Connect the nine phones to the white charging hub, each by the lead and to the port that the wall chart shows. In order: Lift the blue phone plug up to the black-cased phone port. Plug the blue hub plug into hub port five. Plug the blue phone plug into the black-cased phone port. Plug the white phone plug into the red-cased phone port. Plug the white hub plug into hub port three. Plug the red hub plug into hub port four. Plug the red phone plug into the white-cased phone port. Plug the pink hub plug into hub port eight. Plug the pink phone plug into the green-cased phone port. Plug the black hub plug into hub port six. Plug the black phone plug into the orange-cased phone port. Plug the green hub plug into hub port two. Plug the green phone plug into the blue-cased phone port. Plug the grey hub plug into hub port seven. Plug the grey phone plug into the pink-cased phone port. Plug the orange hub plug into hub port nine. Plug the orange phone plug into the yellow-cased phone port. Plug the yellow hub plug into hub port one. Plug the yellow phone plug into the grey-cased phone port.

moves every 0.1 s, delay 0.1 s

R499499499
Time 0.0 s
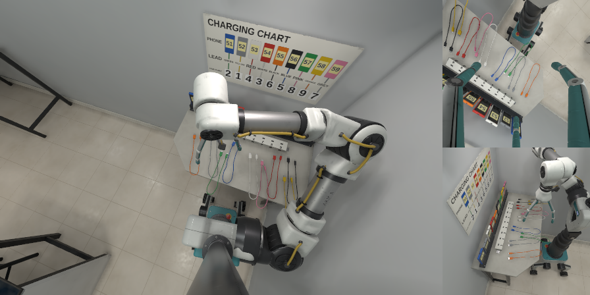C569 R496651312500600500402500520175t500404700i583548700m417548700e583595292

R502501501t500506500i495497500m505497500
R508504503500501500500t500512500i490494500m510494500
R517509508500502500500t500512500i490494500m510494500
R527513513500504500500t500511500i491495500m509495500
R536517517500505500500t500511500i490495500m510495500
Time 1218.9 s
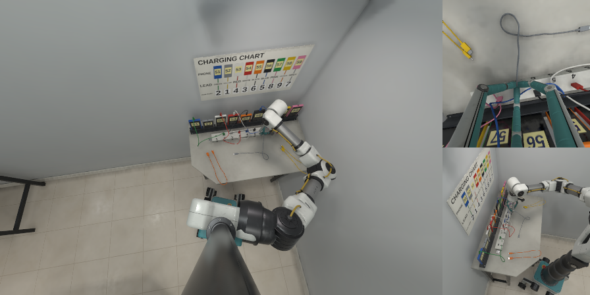C569 R573753375500600503416499554000t500496701i506505700m494505700e618694294

R497495510
R497494507
R498494505
R498494504
R498495504
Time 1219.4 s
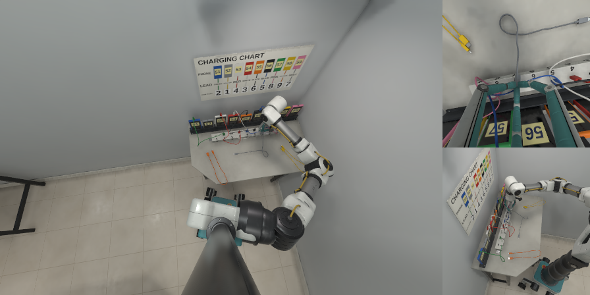C569 R572751379500600504416498554000t500496701i506505700m494505700e615693298

R498496505
R498498506
R498498505
R498499503
hold
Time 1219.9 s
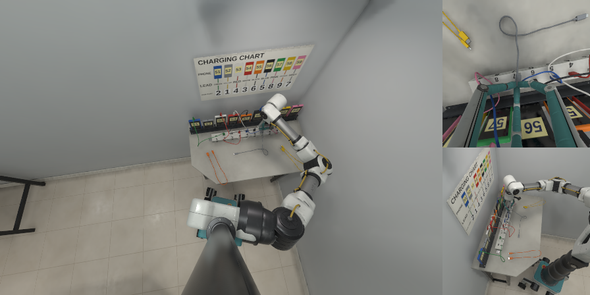C569 R572750382500600504416498554000t500496701i506505700m494505700e614693299

hold
hold
R500499500
R501499501
R502498503
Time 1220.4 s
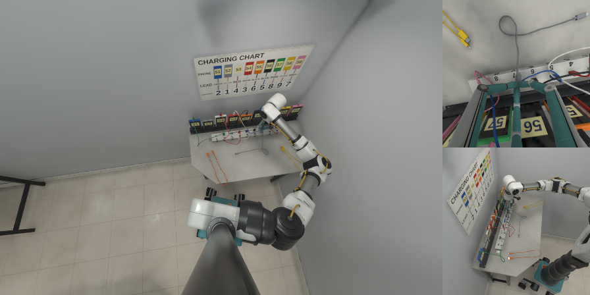C569 R572750382500600504416498554000t500496701i506505700m494505700e614693299

R502498504
R502498504
R502499504
R501499504
R501499504
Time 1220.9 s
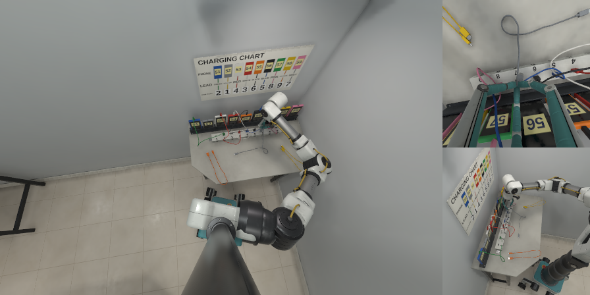C569 R573750384500600504416498554000t500496701i506505700m494505700e614692300

R500499504
R500499504
R500499504
R500499503
R500499502
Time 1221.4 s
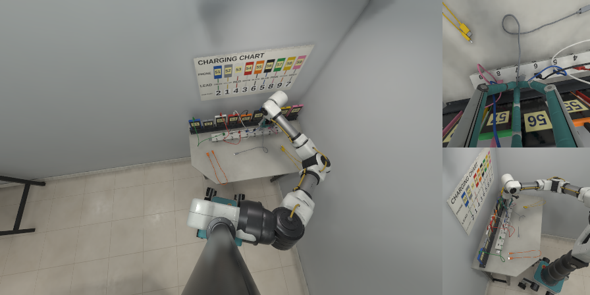C569 R574750386500600504416498554000t500496701i506505700m494505700e613692301

hold
hold
hold
R498498499
hold
hold
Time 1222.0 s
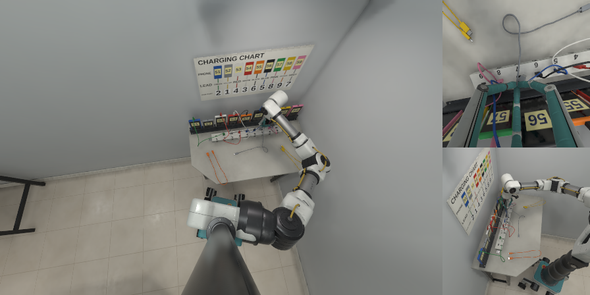C569 R574750387500600504416498554000t500496701i506505700m494505700e612692302

hold
hold
R500499500500494500500
R501499501500489500500
R503499502500485500500
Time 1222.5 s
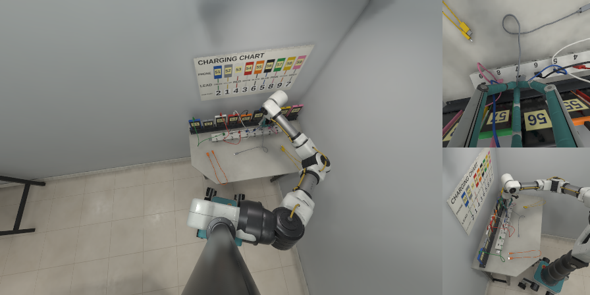C569 R574750387500600504414498552000t500496701i506505700m494505700e612691302

R503499502500485500500
R503498502500486500500
R503498502500488500500
R502498501500492499500
R500499500
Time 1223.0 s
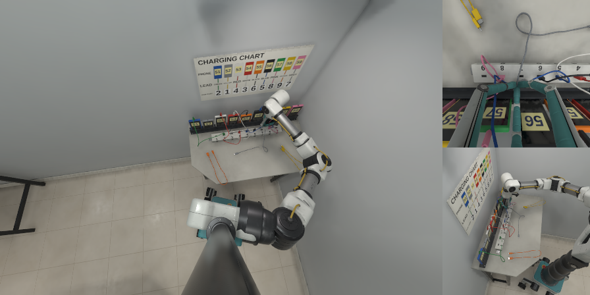C569 R576750388499600503406498534000t500496701i506505700m494505700e613690302

hold
hold
hold
R498496496500503500500
R498493492500506500500
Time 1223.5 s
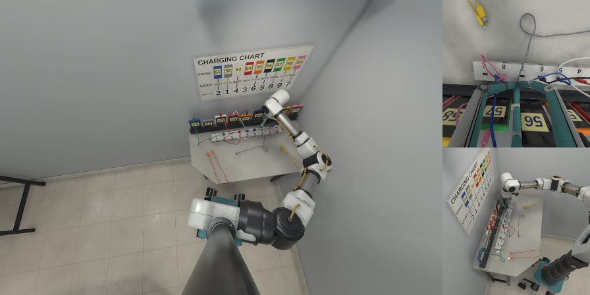C569 R576750388500600503405499531000t500496701i506505700m494505700e613690302

R498492484500511500500
R499495476500515500500
R499498469500517500500
R500500467500516500500
R501503468500511500500e517504478
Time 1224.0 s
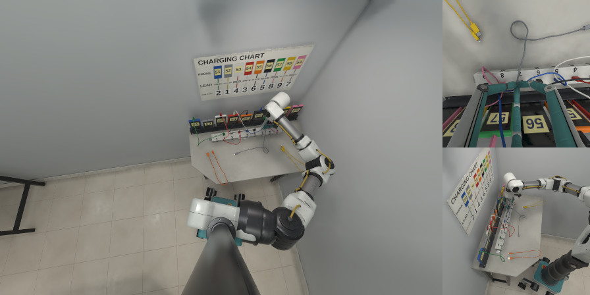C569 R576749381500600504411499546000t500496701i506505700m494505700e617691298

R501507471
R500510482
R498511494
R497507507
R496502514
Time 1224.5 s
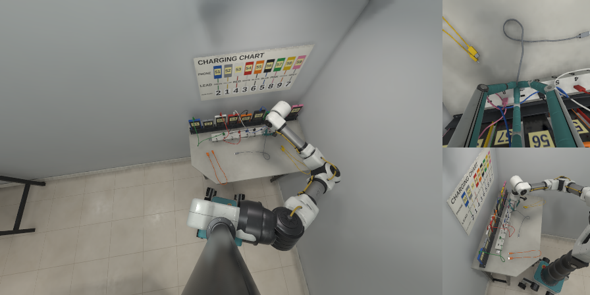C569 R576752372501600504416498554000t500496701i506505700m494505700e621693291

R496498516
R496497514
R496497512
R497496510
R498494508
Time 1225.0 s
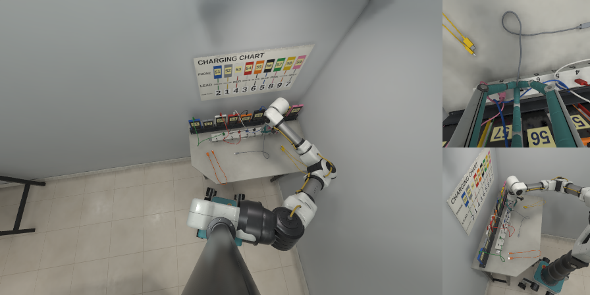C569 R575752377500600503416499554000t500496701i506505700m494505700e618693295

R498493506
R498494505
R498495505
R498497506
R498498506
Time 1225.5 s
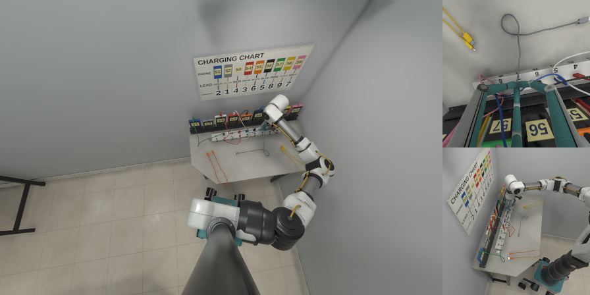C569 R575751381500600503416499554000t500496701i506505700m494505700e616692298

R498498506
R498498506
hold
hold
hold
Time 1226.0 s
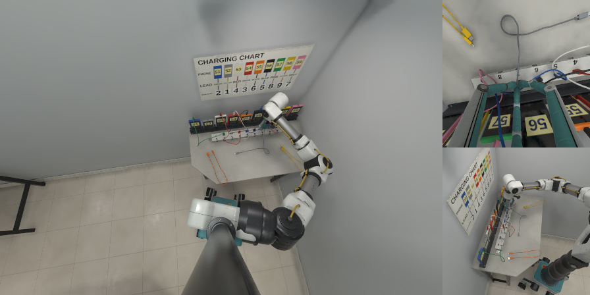C569 R574750384500600503416499554000t500496701i506505700m494505700e614692300

hold
R501499499
R504499498
R507499498
R508499498
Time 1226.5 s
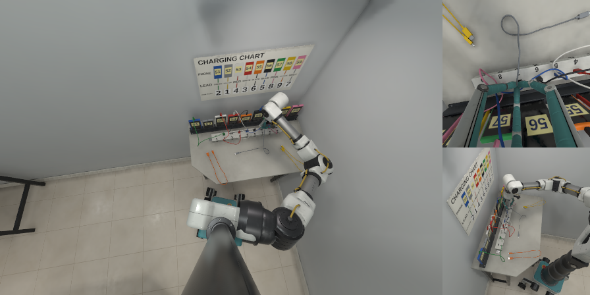C569 R575750384501600504416499554000t500496701i506505700m494505700e615692299

R508498499
R506498500
R504498500
R501499500
hold
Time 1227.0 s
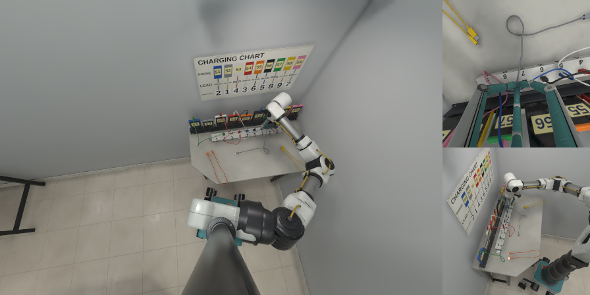C569 R578750383501600504416499554000t500496701i506505700m494505700e616691298

hold
hold
R499499497
R498499495
R498498493
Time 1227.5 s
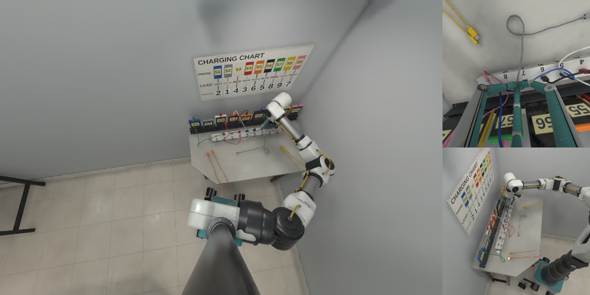C569 R579750383501600504416499554000t500496701i506505700m494505700e616691298

R498498492
R498498492
R497499492
R497501494
R497502497
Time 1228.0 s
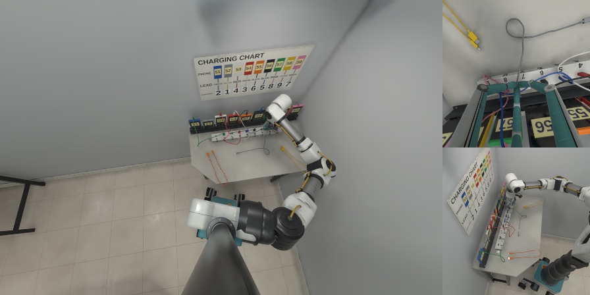C569 R578750381501600504416499554000t500496701i506505700m494505700e618692296

R497502501
R497500504
R497499506
R498498507
R498499507
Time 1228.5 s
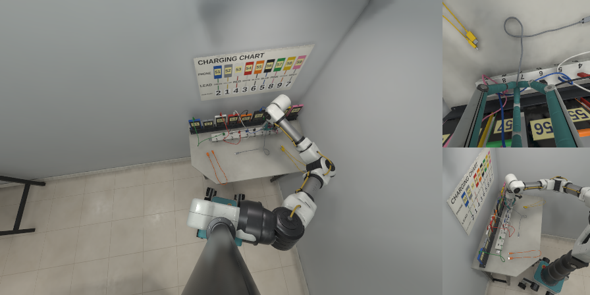C569 R577751381501600504416499554000t500496701i506505700m494505700e617692297

R498498507
R497498506
R497498505
R498499503
hold
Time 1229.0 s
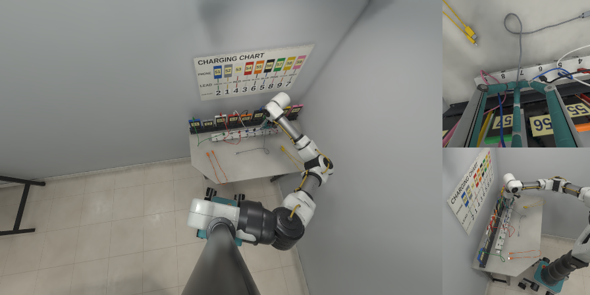C569 R577751384501600503416499554000t500496701i506505700m494505700e615692299

hold
hold
hold
R498499499501498495500
R496499499501496491500
R495499500501494487500
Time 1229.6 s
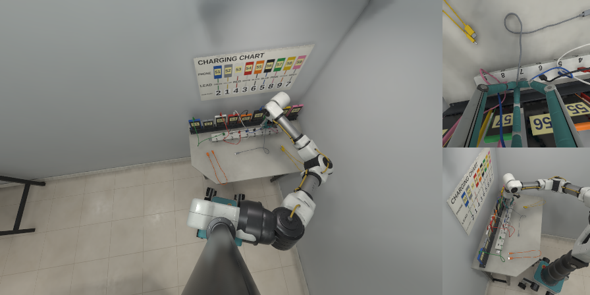C569 R577751385502600504416499554000t500496701i506505700m494505700e614692300

R495499500501493485500
R495499500501492485500
R495499499501492485500
R495499499501492485500
R495499499501494486500
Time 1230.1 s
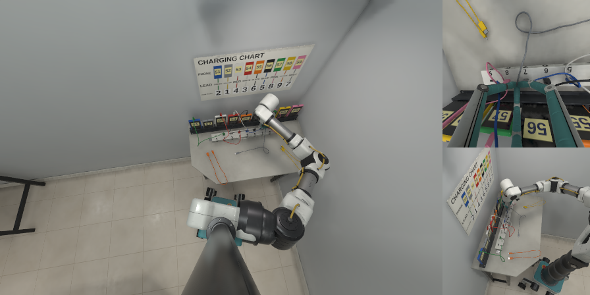C569 R577751385521598507412516545000t500496701i506505700m494505700e611691304

R496499500501496490500
hold
hold
hold
hold
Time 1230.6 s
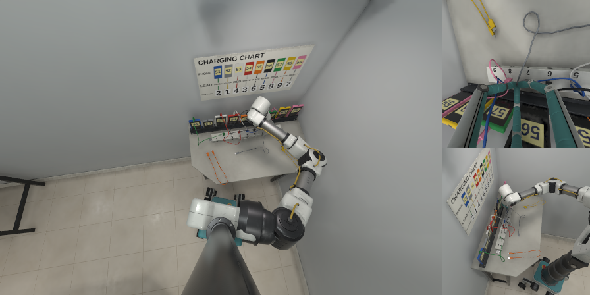C569 R577751385533594509412527540000t500496701i506505700m494505700e608691306

Rt500519492i481487491m520487490
R498500499i480486491m521486490
R497500499499500502500
R496500499499500504500t500520492
R496500499499500507500
R496500499498500509500i480487490
R496499499498500512500
R496500499498500513500
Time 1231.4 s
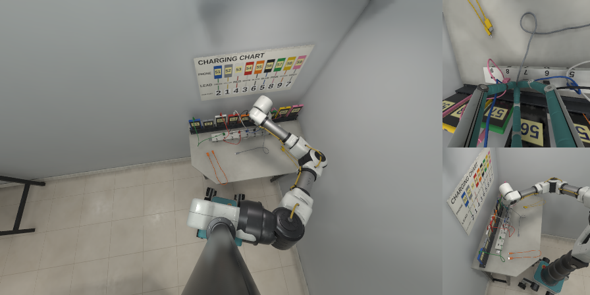C569 R576751385527596508411522540000t500496701i506505700m495505700e609691305

R497500499498500514500
R498501498498500515500
R498501499498500514500
R498502499498499513500
hold
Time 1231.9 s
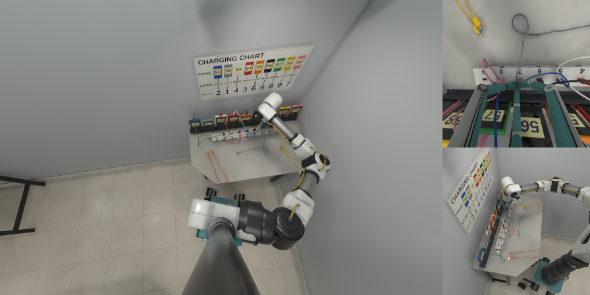C569 R574751385507600505408505540000t500496701i506505700m495505700e612691302

hold
R497502498499500501500
hold
hold
hold
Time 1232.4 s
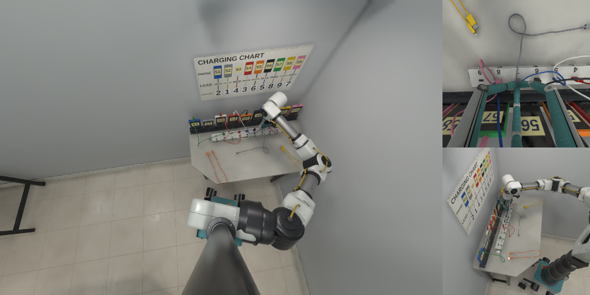C569 R573751385500600504408499539000t500496701i506505700m495505700e613691301

Rt500523490i476484488m524484487
R497503499i475484487m525484486
Rt500524489
R497504498
hold
R498504498
hold
R498505499
R497505498
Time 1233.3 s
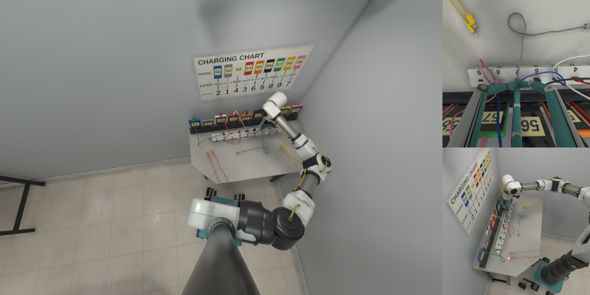C569 R573751386500600504408499539000t500496700i505505699m495505700e613691301

hold
R498505497
R499505497
hold
R498505498
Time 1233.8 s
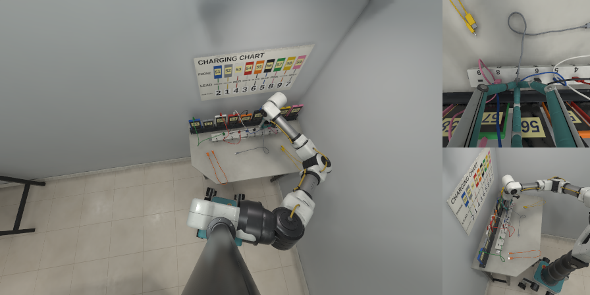C569 R573752386500600504408499539000t500496700i505505699m495505699e613692301

hold
R497505498
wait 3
R497505497t500524489i474483486m526483486
R496505497
R496506496i474482486
Rt500525489
R497506496
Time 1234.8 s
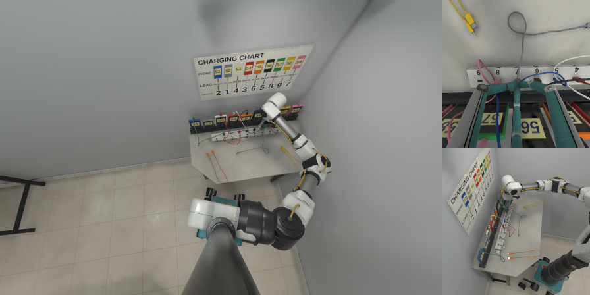C569 R573752386500600504408499539000t500496700i505505699m495505699e613692301

R498506497
R498507498
Re501499499
R497507498
R497507497
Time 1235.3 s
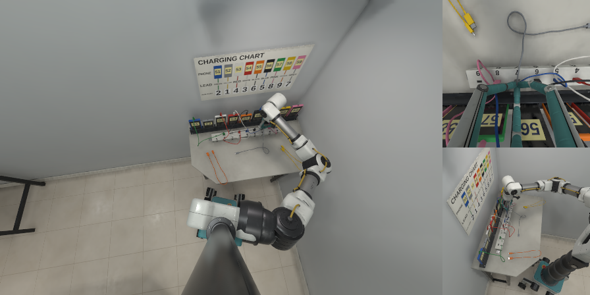C569 R573753386500600504408499539000t500496700i505505699m495505699e613692301

R498507497
R499508497
R499508497
R498509497
hold
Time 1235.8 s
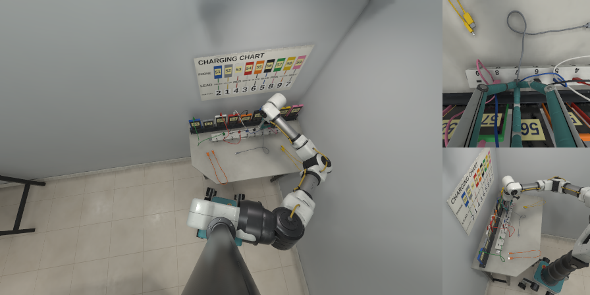C569 R573753386500600505408498539000t500496700i505505699m495505699e614692301

hold
hold
hold
hold
Ri473482486m527482486
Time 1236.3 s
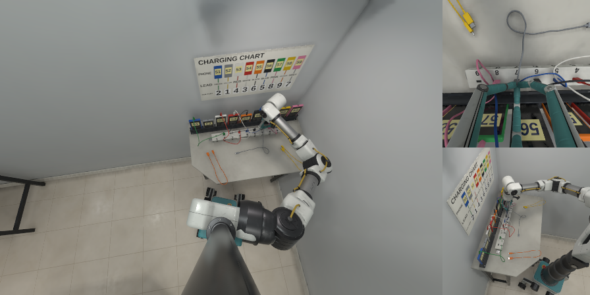C569 R573753386500600505408498539000t500496700i505505699m495505699e614692301

R497509497t500526488i473482485m528482485
hold
R497509496
R498509496
R499509497
